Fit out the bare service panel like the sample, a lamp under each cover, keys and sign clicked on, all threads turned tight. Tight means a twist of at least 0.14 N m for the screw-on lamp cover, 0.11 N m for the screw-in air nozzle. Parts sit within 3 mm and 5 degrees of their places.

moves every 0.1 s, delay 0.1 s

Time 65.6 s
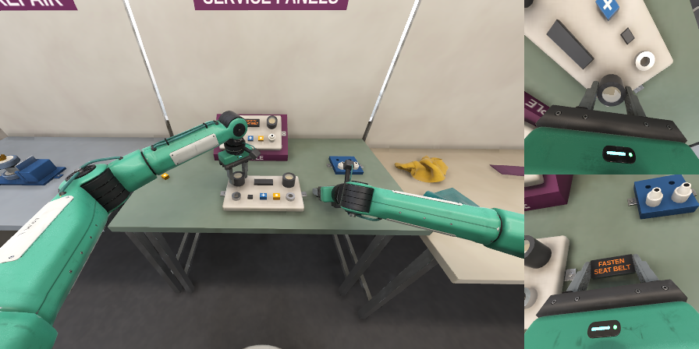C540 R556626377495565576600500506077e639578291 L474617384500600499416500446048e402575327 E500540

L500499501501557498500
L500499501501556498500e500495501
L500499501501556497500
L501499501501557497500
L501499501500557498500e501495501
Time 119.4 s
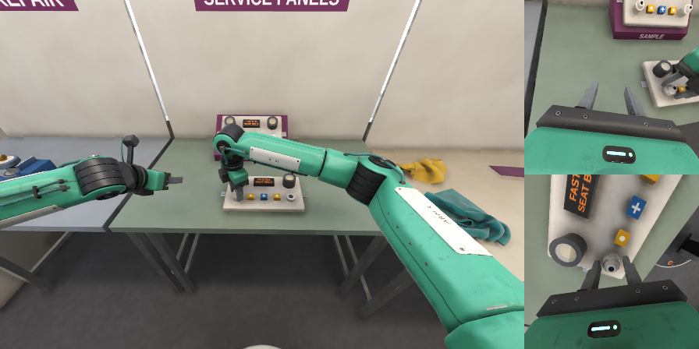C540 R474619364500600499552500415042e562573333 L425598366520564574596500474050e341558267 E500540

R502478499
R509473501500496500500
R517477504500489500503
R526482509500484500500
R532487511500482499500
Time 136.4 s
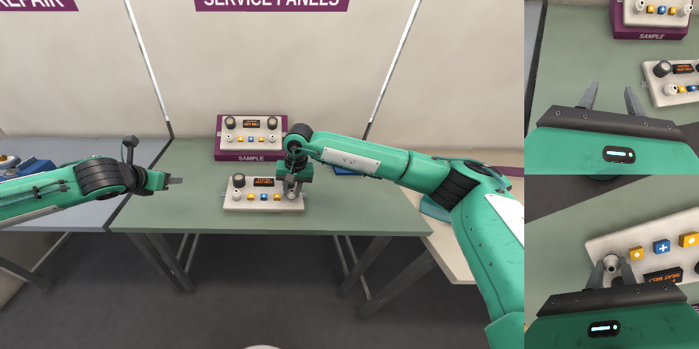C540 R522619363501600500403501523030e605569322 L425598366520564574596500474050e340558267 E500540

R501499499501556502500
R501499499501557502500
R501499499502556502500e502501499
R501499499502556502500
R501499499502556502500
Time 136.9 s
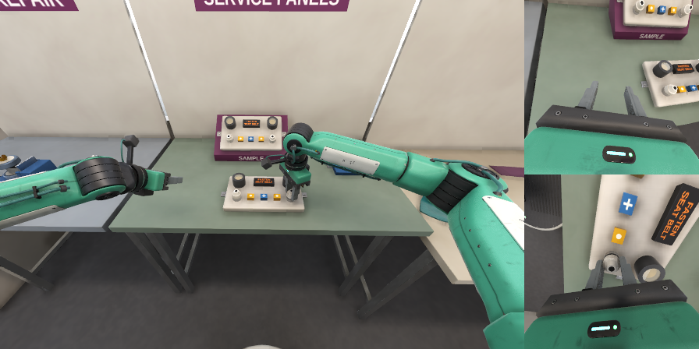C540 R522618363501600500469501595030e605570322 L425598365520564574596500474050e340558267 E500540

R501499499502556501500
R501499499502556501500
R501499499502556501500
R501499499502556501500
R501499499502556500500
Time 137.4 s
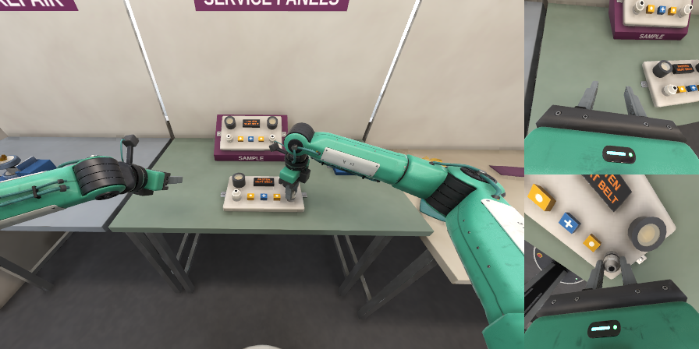C540 R522618363500600500566500575030e605572322 L425598365520564574596500474050e340558267 E500540

R501499499501556500500
R501499499501556500500
R501499499501555500500
R501499499501556501500
R501499499501557501500
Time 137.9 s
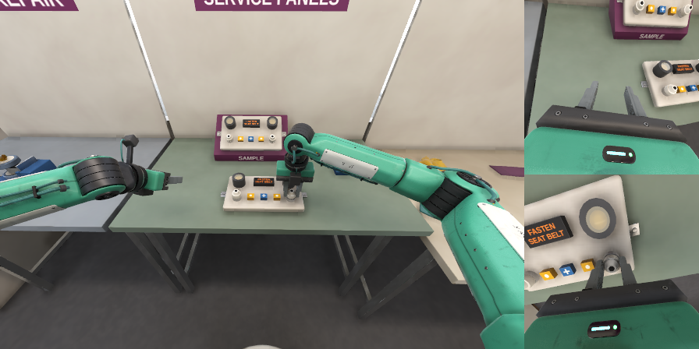C540 R522619363500600500598500482030e604576322 L425598365520564574596500474050e340558267 E500540

R501499499501556501500
R501499499501556501500
R501499499501556501500
R501499499501556502500
R501499499501552502512
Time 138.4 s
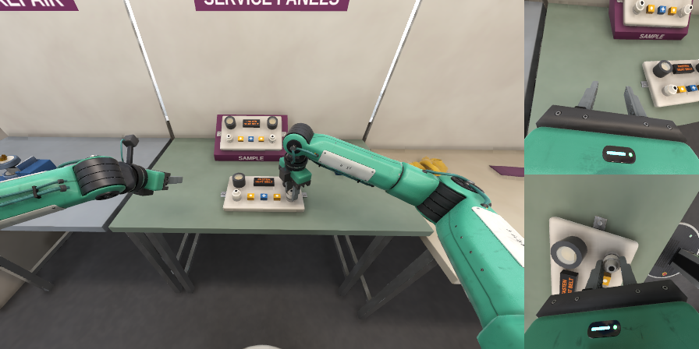C540 R522619363501600500535499406030e603579322 L425598365520564574596500474050e340558267 E500540

R501499499502534501500
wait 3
R501499499500500500500
hold
R501499499
hold
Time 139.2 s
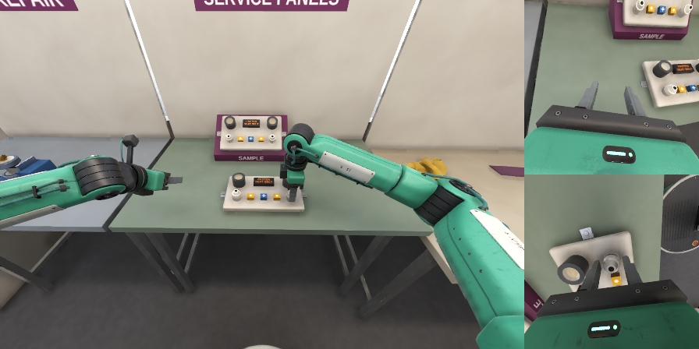C540 R522618363501600501495501400042e603581321 L425598366520564574596500474050e340558267 E500540

R501499500500496500500
R501499499500477500500
R501499499500457500500
R501499499500446499500
R501500499500443499500
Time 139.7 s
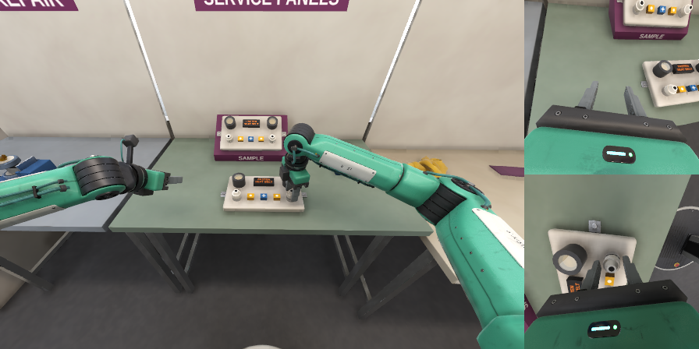C540 R522618363500600501537501407042e603580321 L425598366520564574596500474050e340558267 E500540

R500500499500444499500
R501499499499445499500
R501498499499444499500
R501499499500444500500
R501499499500444500500
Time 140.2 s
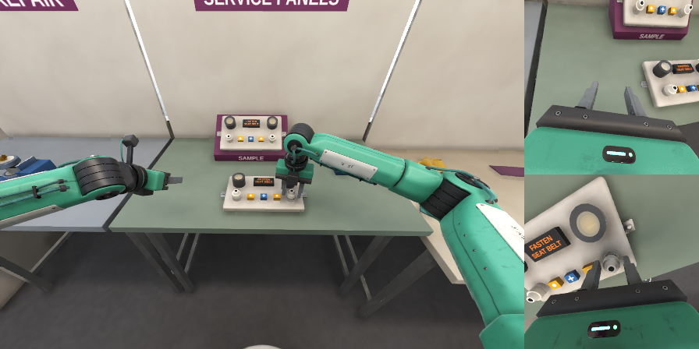C540 R522619363501600500599500485042e604576322 L425598366520564574596500474050e340558267 E500540

R501499499500444499500
R501499499500444499500
R500500499500443499500
R501499499500445500500
R501499499500445499500
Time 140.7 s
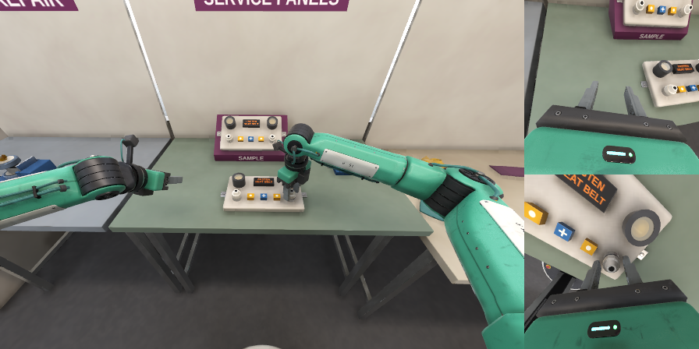C540 R522619363500600501563499577042e605573322 L425598366520564574596500474050e340558267 E500540

R501499499500445499500
R500499499499444499500
R501499499499444499500
R501499499500444499500
R501499499500443500500
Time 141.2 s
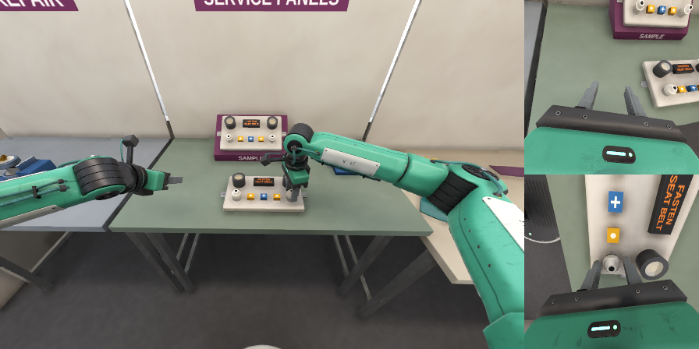C540 R522619363501600501467499594042e605571322 L425598366520564574596500474050e340558267 E500540

R501499499500444499500
R501499499500444499500
R501499499499444499500
R501499499499444499500
R501499499500444499500
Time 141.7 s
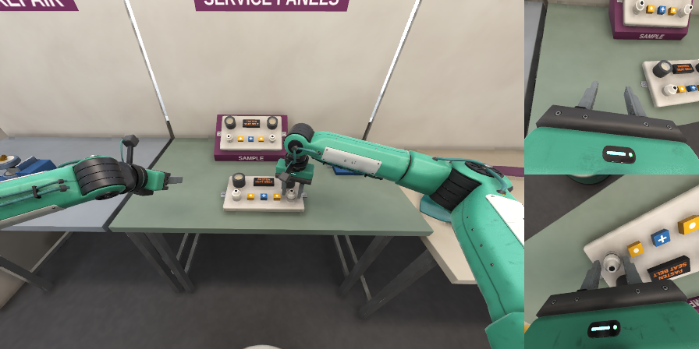C540 R522619363500600501402500519042e605569322 L425598366520564574596500474050e340558267 E500540

R501499499500444499500
R501499499500448499500
R500499499500467500500
R500499499500488500500
R501500499
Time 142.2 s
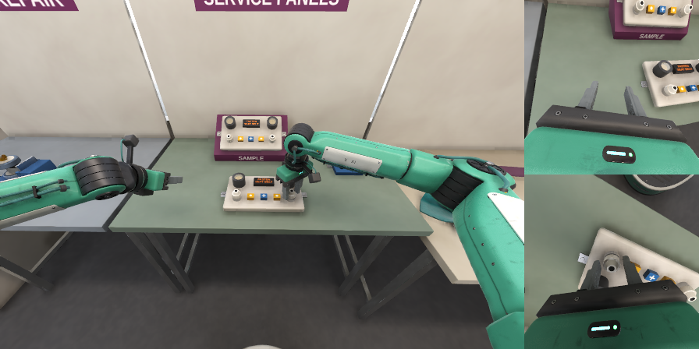C540 R522618363500600501418501442042e606567322 L425598366520564574596500474050e340558267 E500540

R501500499500500500479
hold
hold
hold
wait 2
R501499499500523500500
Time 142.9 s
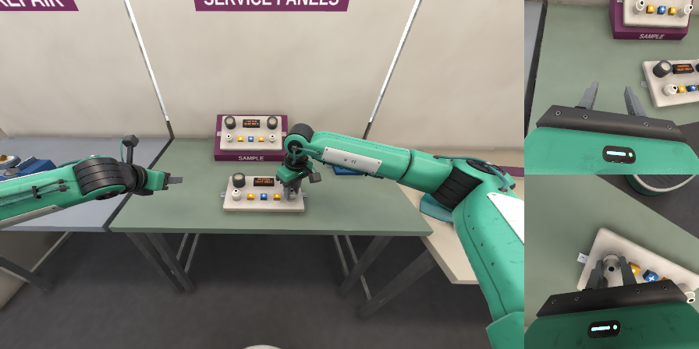C540 R522619363500600501419501442030e606567322 L425598366520564574596500474050e340558267 E500540

R501499499500546501500
R501499499501555501500
R501499499501555501500e500500500
R501499499501556502500
R501499499501557502500
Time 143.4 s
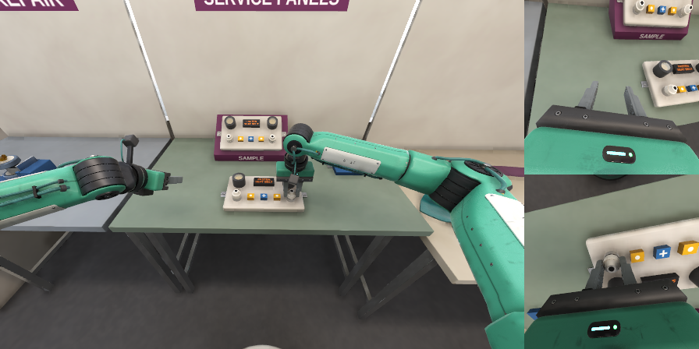C540 R522619363501600501401501512030e605568322 L425598366520564574596500474050e340558267 E500540

R501499499501556502500
R501499499501555502500
R501499499502556502500
R501499499502556502500
R501499499502556502500
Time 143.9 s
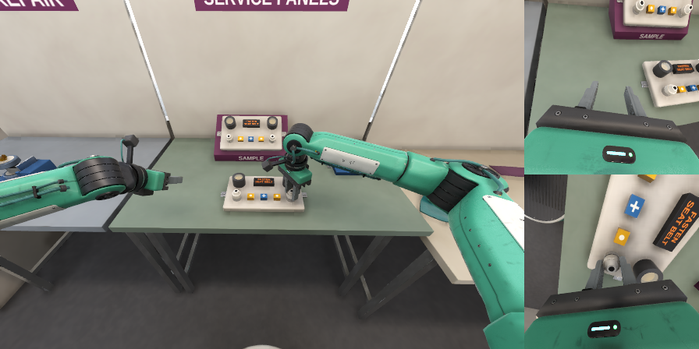C540 R522619363501600500460501592030e605570322 L425598365520564574596500474050e340558267 E500540

R501499499502556501500
R501499499502555501500
R501499499502556501500
R501499499502557501500
R501499499501555500500
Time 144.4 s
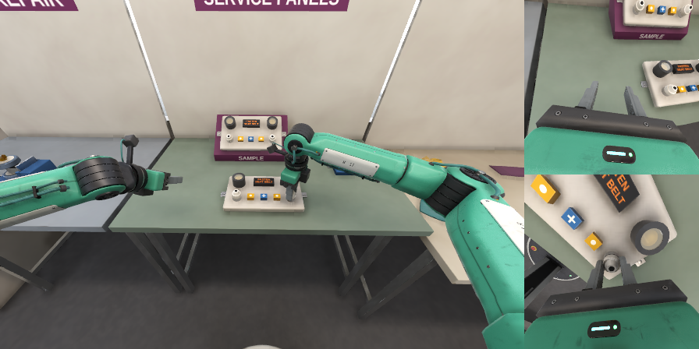C540 R522619363500600500558500581030e605573322 L425598365520564574596500474050e340558267 E500540

R501499499501556500500
R501499499501556500500
R501499499501557501500
R501499499501555501500e499503500
R501499499501555501500
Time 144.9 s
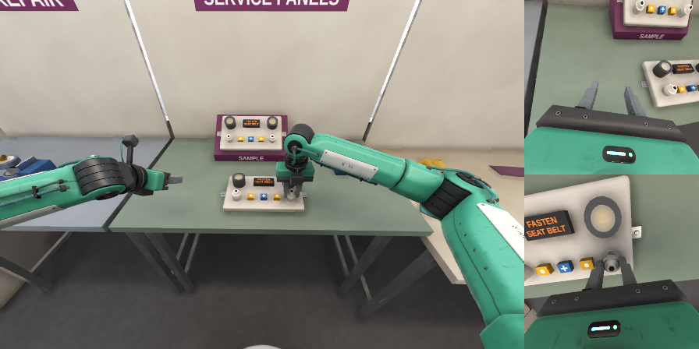C540 R522619363500600500598500482030e604576322 L425598366520564574596500474050e340558267 E500540

R501499499501557501500
R501499499501556501500
R501499499501556501500
R501499499502556502500
R501499499502553502512
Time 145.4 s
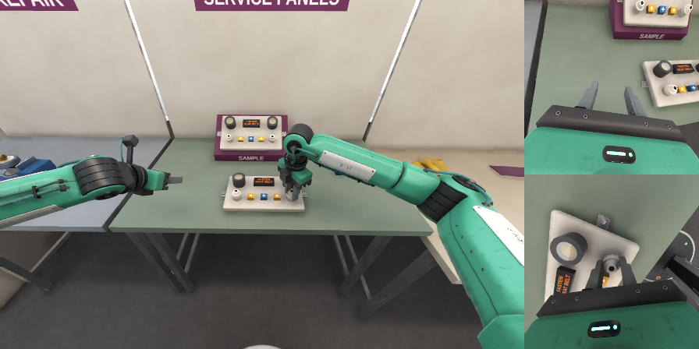C540 R522619363501600500544499410030e603579322 L425598365520564574596500474050e340558267 E500540

R502499499502533501500
R502499499501512500500
hold
hold
hold
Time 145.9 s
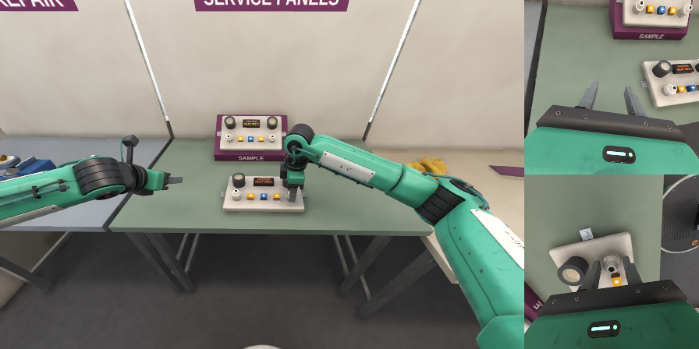C540 R522619363501600500495500400042e603581321 L425598366520564574596500474050e340558267 E500540

R500499499500476500500
R501499499500454500500
R501499499500445500500
R501499499500444499500
R501499499500444499500
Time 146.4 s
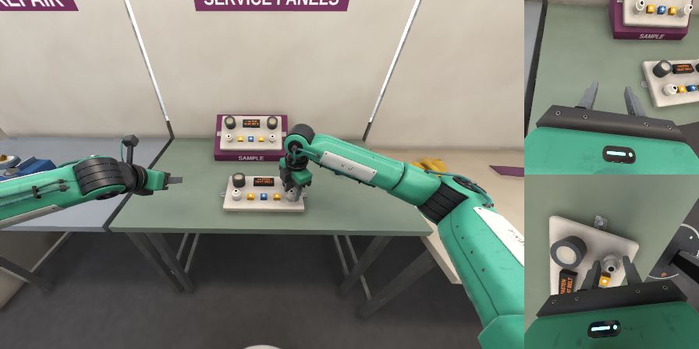C540 R522619363500600501564500423042e604578321 L425598366520564574596500474050e340558267 E500540

R500499499500444499500
R500499499500444500500
R501499499500443500500
R502499499500445499500
R501499500500444499500
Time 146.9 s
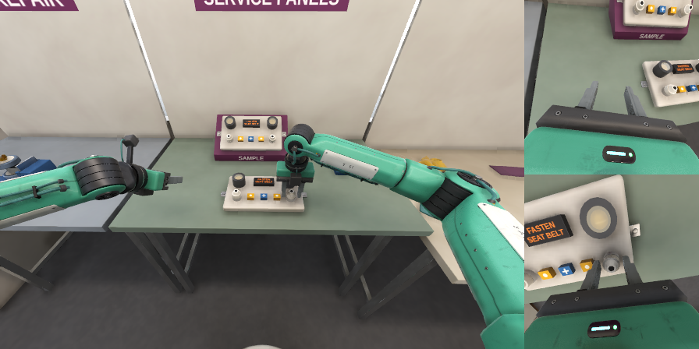C540 R522619363500600501600500505042e605576322 L425598366520564574596500474050e340558267 E500540

R500499499500444499500
R501499499500444499500
R501499499500444499500
R501499499499444499500
R501499499499444499500
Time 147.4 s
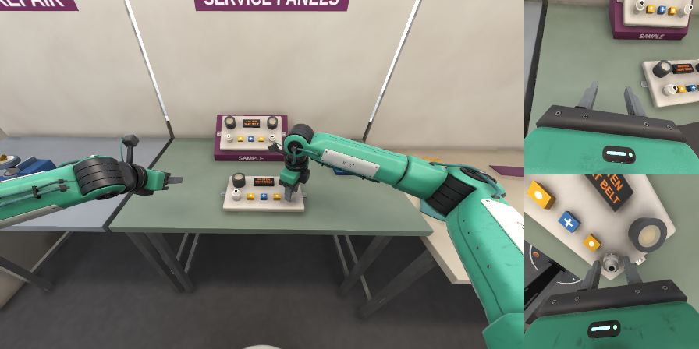C540 R522619363500600501547499588042e605573322 L425598366520564574596500474050e340558267 E500540

R501499499500443500500
R501499499500444500500
R501499499500445499500
R501499499500443499500
R500499499500443499500
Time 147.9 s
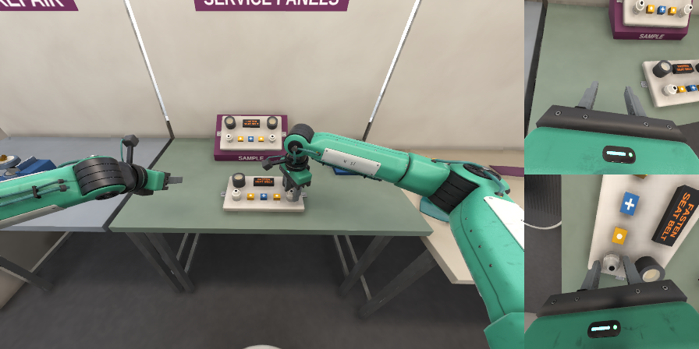C540 R522619363500600501448499586042e605570322 L425598366520564574596500474050e340558267 E500540

R501499499500444499500
R501499499499444499500
R501500499499444499500
R500500499500445499500
R501499499500444499500
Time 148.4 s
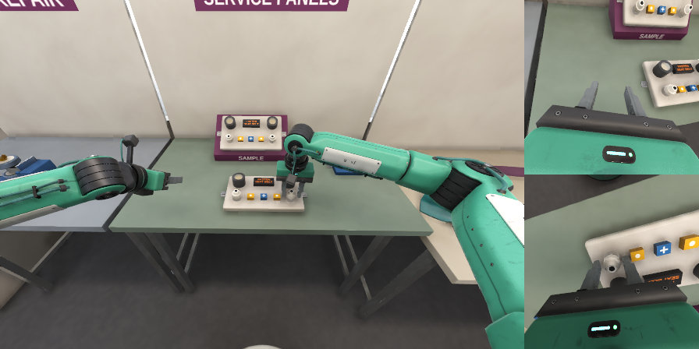C540 R522619363500600501401500489042e605568322 L425598366520564574596500474050e340558267 E500540

R501498499500448499500
R501499499500467500500
R501500499500488500500
hold
R501499499500500500481
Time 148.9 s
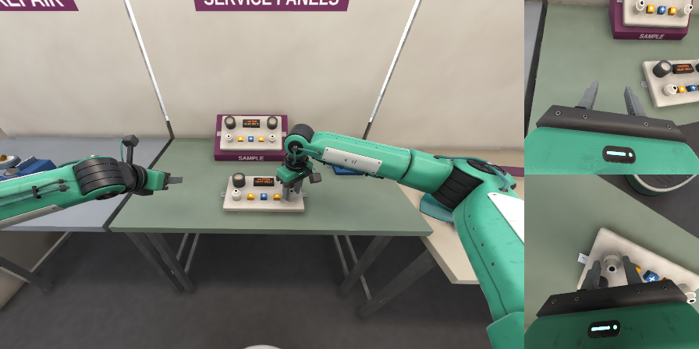C540 R522619363500600501419501442042e606567322 L425598366520564574596500474050e340558267 E500540

hold
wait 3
R501499499500501500490
hold
hold
R501499499500522500500
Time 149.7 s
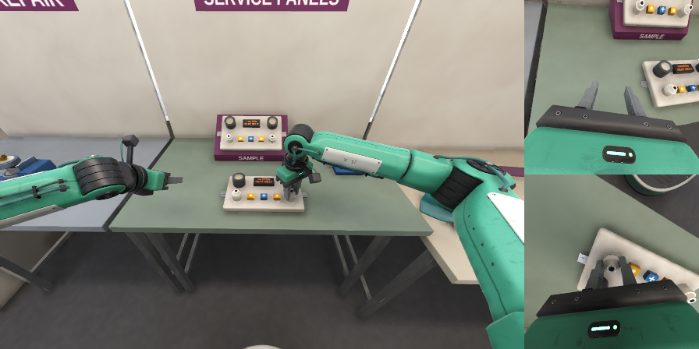C540 R522619363500600501418500442030e606567322 L425598366520564574596500474050e340558267 E500540

R501499499500545501500
R501499499501554501500
R501499499501555501500e500500500
R501499499501555501500
R501499499501555502500
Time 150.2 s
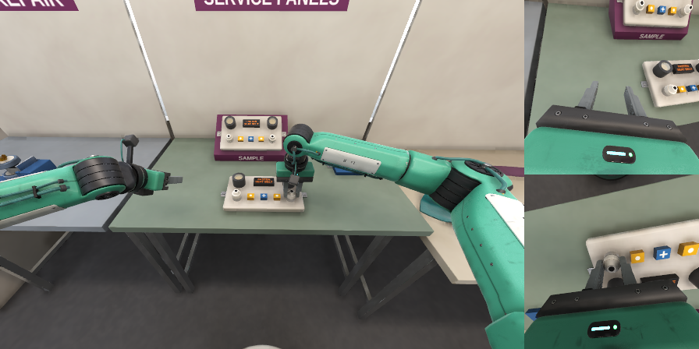C540 R522619363501600501401501511030e605568322 L425598366520564574596500474050e340558267 E500540

R501499499501555502500
R501499499501556502500
R501499499502555502500
R501499499502555502500
R501499499502556502500
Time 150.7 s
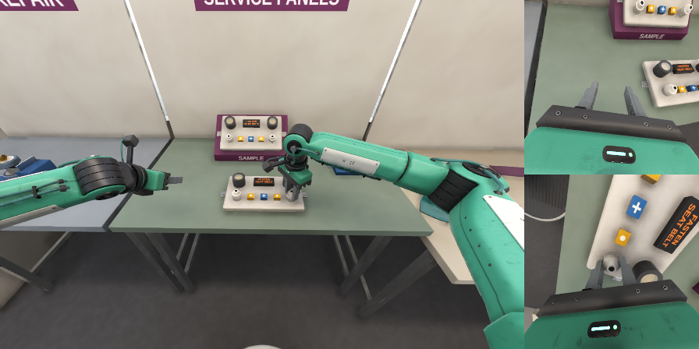C540 R522619363501600500466501594030e605570322 L425598365520564574596500474050e340558267 E500540

R501499499502556501500
R501499499502555501500
R501499499502555501500
R501499499502555501500
R501499499501555500500
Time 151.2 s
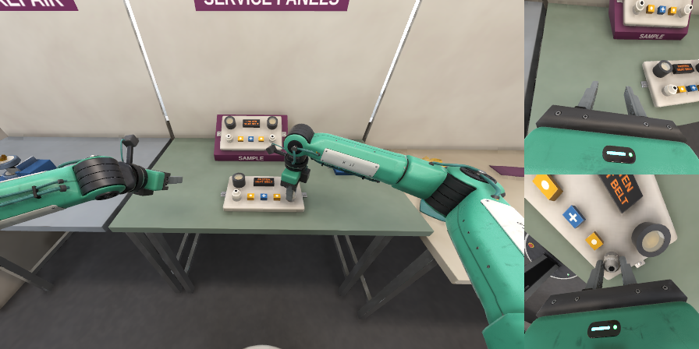C540 R522619363500600500554500584030e605573322 L425598365520564574596500474050e340558267 E500540

R501499499501555500500
R501499499501554500500
R501499499501555501500
R501499499501556501500e499503500
R501499499501555501500
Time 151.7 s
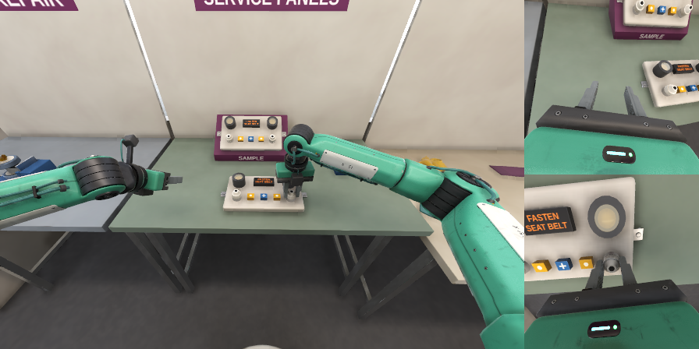C540 R522619363500600501599500488030e604576322 L425598365520564574596500474050e340558267 E500540

R501499499501553501500
R501499499501542501500
R501499499501532501500
R501499499501528501500
R501499499501526501500
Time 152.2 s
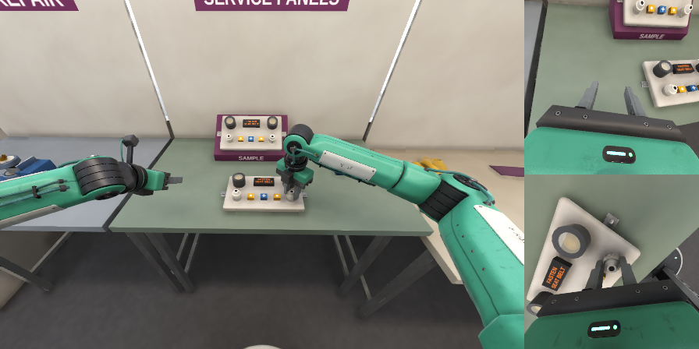C540 R522619363501600501566500425031e604578322 L425598365520564574596500474050e340558267 E500540

R502499499500518501500
R501499499
hold
hold
R501499499500502500512
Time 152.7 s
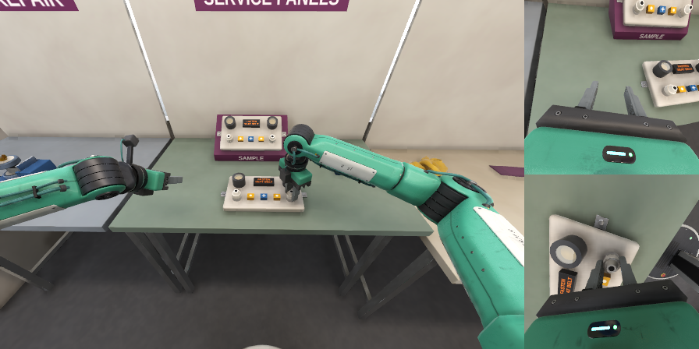C540 R522619363500600501547501412030e604579321 L425598366520564574596500474050e340558267 E500540

hold
hold
hold
R501493499
R501482499e499487503
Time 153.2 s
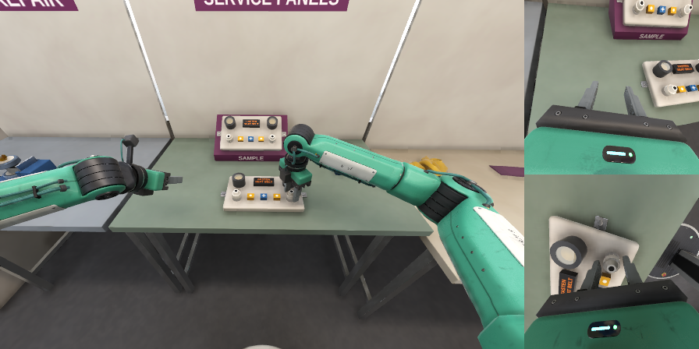C540 R522619363500600500546500411042e604579321 L425598366520564574596500474050e340558267 E500540

R501475499501497498500e499475505
R503477499503492496500e498474505
R505480500504488494508e499471504
R508482500505486492500e499468503
R510482500506485491500
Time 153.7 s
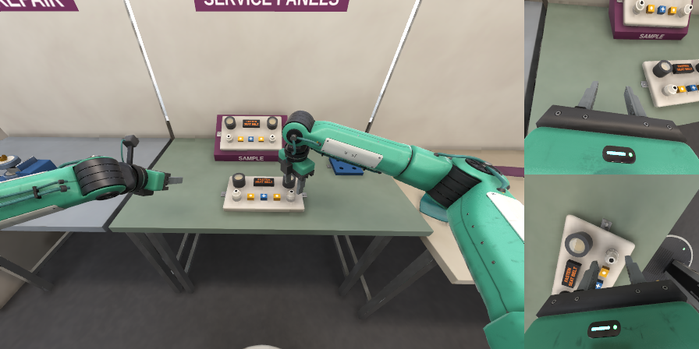C540 R524608364508599507559500419050e604564323 L425598366520564574596500474050e340559267 E500540

R512482500507484492500
R515484500507483493500
R517485500508484493500
R517487499508484493500
R518489499508484493500
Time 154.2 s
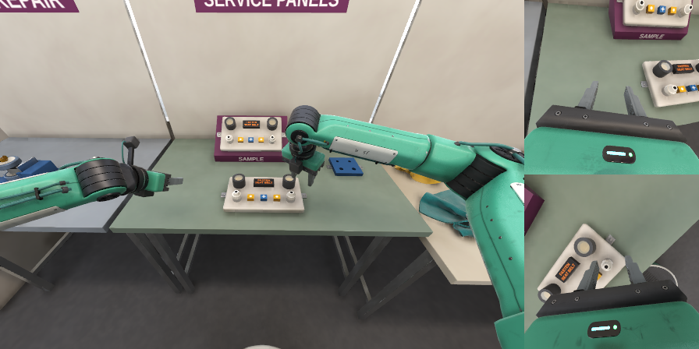C540 R530601364517596522579501438050e608558322 L425599366520564574596500473050e340559267 E500540

R519490500509484494500
R519491500509484495500
R519493499509484496500
R519494499510484496500
R519495500510484496500e524497480
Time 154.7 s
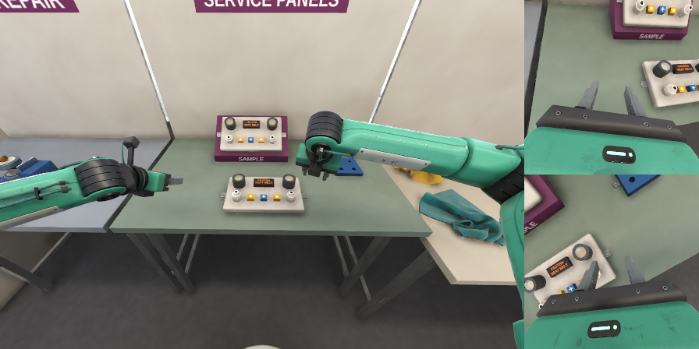C540 R540597365516589543594500465050e618555315 L425599366520564574596500473050e340559267 E500540

R518495500510484497500e525501478
R518496499510484498500e527509475
R518497499511484499500e528512472
R518501499511484499500e529512469
R517501499510484499500e528509467
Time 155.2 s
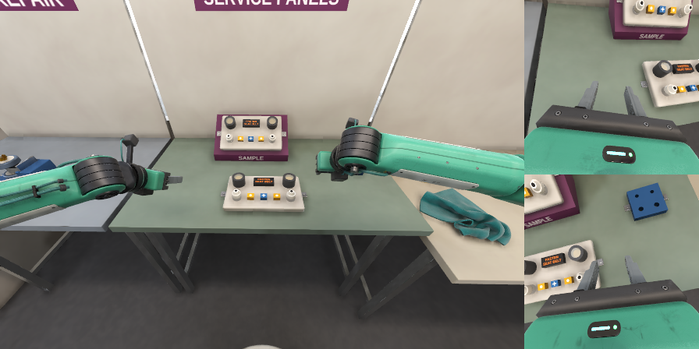C540 R549594365504578562600500494050e633556302 L425598366520564574596500473050e340559267 E500540

R516503499510484500500e527508465
R515504499510485501500
R512505499508487501500
R508505499506490501500
R504504499505493501500
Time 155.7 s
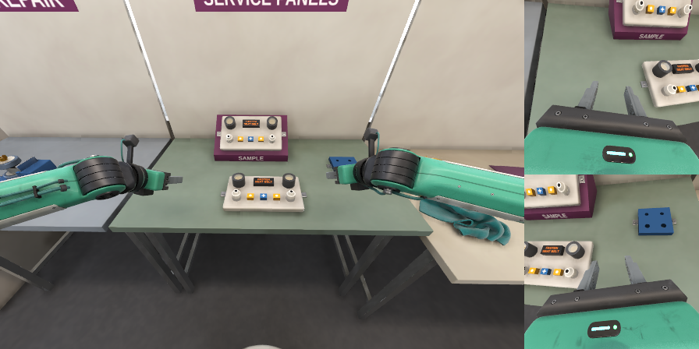C540 R556597365485567573598499521050e646561284 L424598366520564574596500473050e340558268 E500540

hold
hold
R500499499
hold
hold
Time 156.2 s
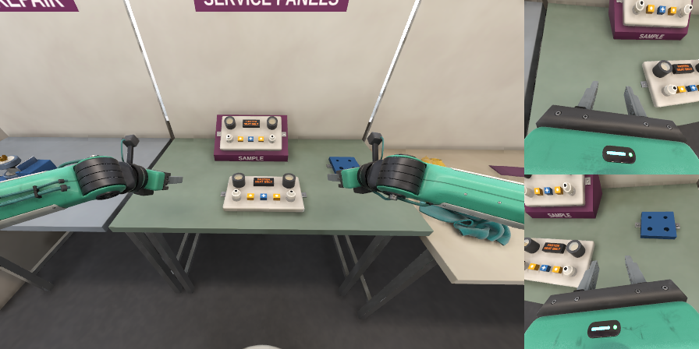C540 R557597365481564575597500525050e649562279 L425598366520564574596500474050e340558268 E500540

hold
hold
hold
hold
hold
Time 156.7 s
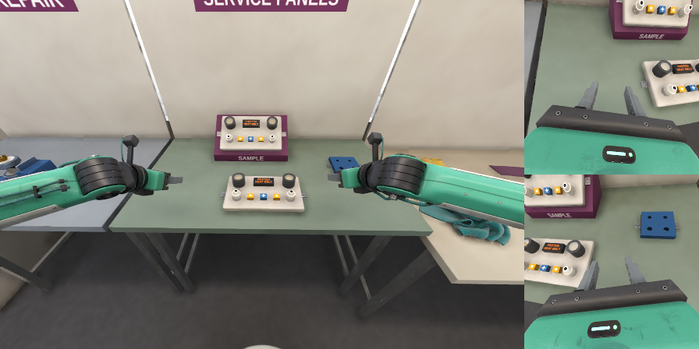C540 R557597365481564575597500525050e649562279 L425598366520564574596500474050e340558268 E500540

done
